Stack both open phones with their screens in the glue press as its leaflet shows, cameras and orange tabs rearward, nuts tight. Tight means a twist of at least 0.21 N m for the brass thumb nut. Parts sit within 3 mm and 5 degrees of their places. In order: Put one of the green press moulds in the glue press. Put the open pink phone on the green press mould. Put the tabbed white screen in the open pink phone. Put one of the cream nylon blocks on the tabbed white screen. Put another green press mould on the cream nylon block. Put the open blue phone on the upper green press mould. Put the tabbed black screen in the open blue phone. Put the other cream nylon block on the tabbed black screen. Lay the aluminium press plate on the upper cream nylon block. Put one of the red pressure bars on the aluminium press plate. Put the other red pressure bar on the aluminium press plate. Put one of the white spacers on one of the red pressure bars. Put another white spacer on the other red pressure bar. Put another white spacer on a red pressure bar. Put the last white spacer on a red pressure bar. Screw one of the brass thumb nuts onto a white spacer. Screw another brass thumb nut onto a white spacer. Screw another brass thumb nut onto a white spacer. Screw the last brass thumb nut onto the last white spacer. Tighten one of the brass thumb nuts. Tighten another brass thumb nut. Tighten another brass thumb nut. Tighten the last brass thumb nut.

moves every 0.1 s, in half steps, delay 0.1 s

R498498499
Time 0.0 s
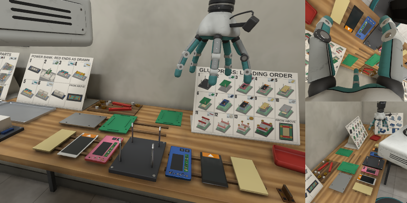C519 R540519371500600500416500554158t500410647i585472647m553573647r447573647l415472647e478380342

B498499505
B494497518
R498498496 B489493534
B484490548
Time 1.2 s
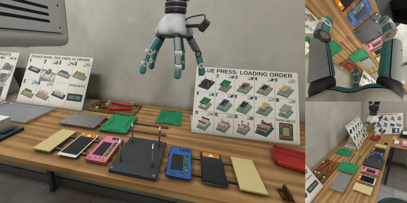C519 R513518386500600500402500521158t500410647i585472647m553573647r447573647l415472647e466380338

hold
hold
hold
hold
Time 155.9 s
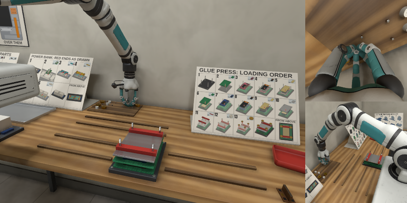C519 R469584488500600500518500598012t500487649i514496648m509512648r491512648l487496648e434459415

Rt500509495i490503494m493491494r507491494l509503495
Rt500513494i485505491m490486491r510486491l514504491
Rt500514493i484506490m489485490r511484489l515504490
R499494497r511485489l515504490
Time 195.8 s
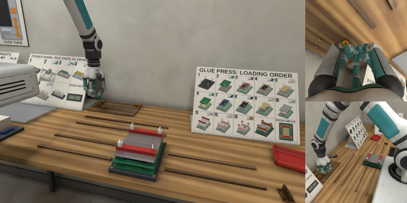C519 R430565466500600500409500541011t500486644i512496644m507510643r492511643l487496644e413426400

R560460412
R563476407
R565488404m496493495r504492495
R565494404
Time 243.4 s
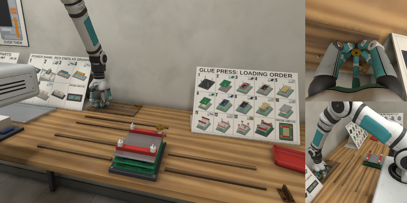C519 R431585479499600500442499581025t500480647i519494647m512517647r487517647l479493646e415444414

R501490498t500499500i499500500m499500500r501500500
R502484497t500506497i491503496m494493496r506492495l509503496
R502476497t500513492i481506489m488484489r512484488l518506489
R501478498r512484489l518506489
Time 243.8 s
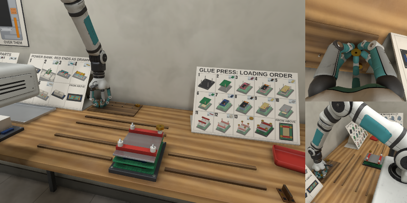C519 R431583478499600500442499581023t500481646i518494646m512516646r488516646l481493646e415443414

R501488498t500511494i483505490m489486490r511486490l516506490
Rt500512494i482506489m487485489r512485490l517506490
Ri481506488m487485488r512484489l518507489
Ri480506488m486485488
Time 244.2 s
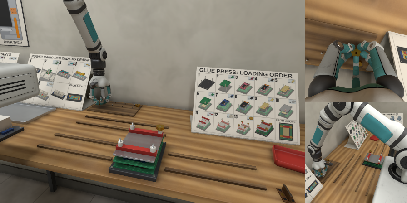C519 R431580478499600500442499581021t500482645i517494646m512514646r489515645l482494645e415441413

R508492491i481505489m487485489l517506490
R522480476t500511494i482505490m488486490r511485490l516506491
R537468462i483505490m488487490r510486490l515506491
R547460449498500499500t500510495i484504491m488488491r510487491l515506492
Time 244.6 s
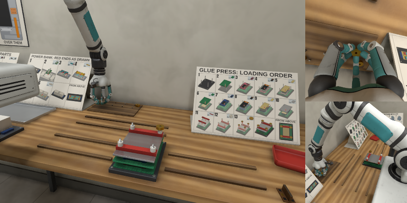C519 R433579476499600500441499581021t500482645i517494645m512514646r489515645l482494645e416439411

R550458436498492499500m489488491l514506492
R548460424500482500500t500509495i485504491
R543464412500474500500m489489491r509488492l514505492
R540466403500470500500t500509496i486504492m490489492l513505493
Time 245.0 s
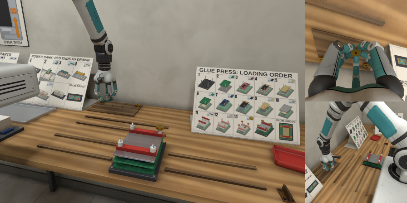C519 R443570463500600500436500577021t500482645i517494645m512514646r489515646l481494645e420429401

R537468399498470499500m490490492
R536470398498470499500
R536470398498470499500t500508496i487503493m490490493r509489493l512505493
R536470398500470500500t500507496i488503494m491492494r508491494l511504494
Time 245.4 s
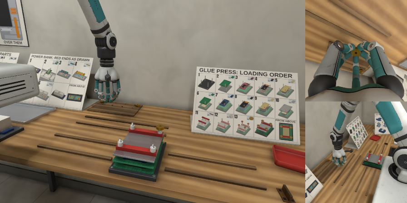C519 R452563441500600500420500560021t500482646i517494645m511514645r488515646l481494646e423419387

R536472398500470500500i489502495m492493495r507492495l510504495
R536474398498470499500t500506497i490502495l509504495
R536478398498470499500r507492495
R537484396498470499500
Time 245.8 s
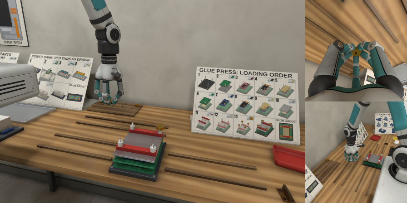C519 R460557418500600501408499540021t500482646i518494646m511515646r488515646l481494646e423411372

R538488394498470499500
R537490396498470499500
R537494396498470499500
R538498394498470499500
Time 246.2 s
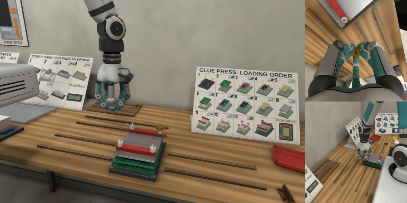C519 R468554395500600501402500518021t500482646i518494646m511515646r488515646l481494646e423407360

R537498396498472499500t500505497m493494495r506493495l508504495
R535498402498476499500
R529500417498484499500
R523500439498492499500t500508496i487503493m491491493r509490494l512504494
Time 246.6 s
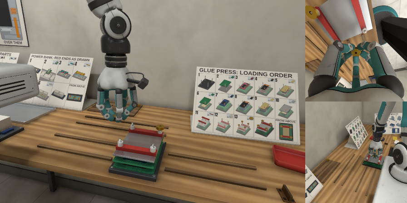C519 R476554372500600501400500497022t500482645i518494646m511515646r488516646l481494645e425406351

R515498463t500511494i483504489m488487490r511486490l516506491
Rt500512493i481505488m487486489r512485489l518506490
R501500498
Rt500512494m487485489r513484489
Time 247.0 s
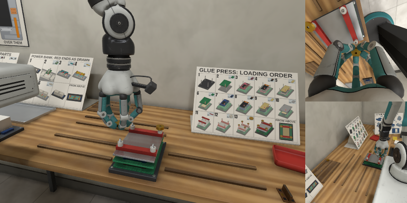C519 R479554363500600501400500493021t500482645i517494645m511515645r488515646l481494645e426406348

Rt500513493i480505487m486484487r514483487l519507488
Ri479505487l519508488
Ri480505488m486485488r513483488l519508489
R499500502t500512493r513484488l518507489
hold
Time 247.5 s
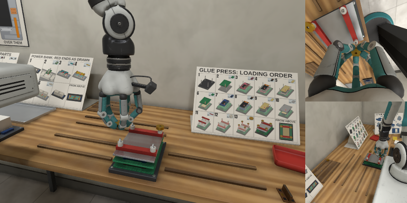C519 R479554363500600500400500493021t500483645i517495645m511514645r488515645l481494645e426406348

Rt500512494i481504489m487486489r513484489l518507490
hold
hold
R498520499t500511494i482504490m487487490r512485490l516507491
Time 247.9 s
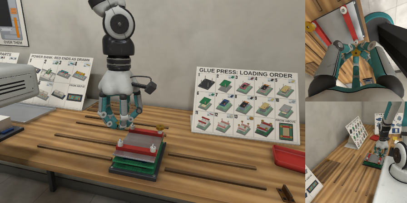C519 R479554364500600500400500493021t500482645i517494645m511514645r488515646l481494645e426406348

R498538499t500510495i484503491m488489492r511487491l515506492
R501538498t500509495i485503492m489490492r510488492l513506492
R501528498t500508496i486502493m489491493r509489492l512505493
R498520499t500507496i487502493m490491493r509490493l511505494
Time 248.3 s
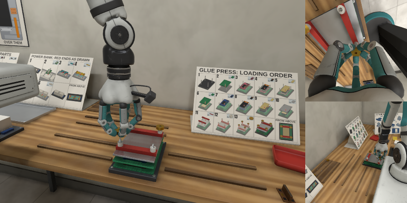C519 R479561363500600500400500493021t500482645i517494645m511515645r488515646l481494646e432409350

R498516499i488502493m490492493r508490493
R500514500i488502494m491492494r508490494l510505495
R500514500l511505494
R498510499t500508496i486503493m490491493r510489492l513505493
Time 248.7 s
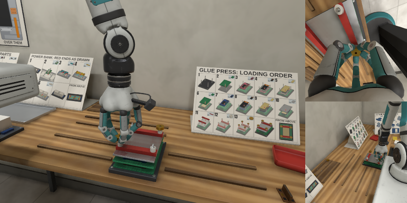C519 R479565363500600500400500493021t500482645i517494645m511515645r488515646l481494646e437411351

hold
R498502499t500508496i486503492m489490492r510487491l514505492
hold
R498502499497508501500r510488492
R498502499499542502500t500509496i485503492
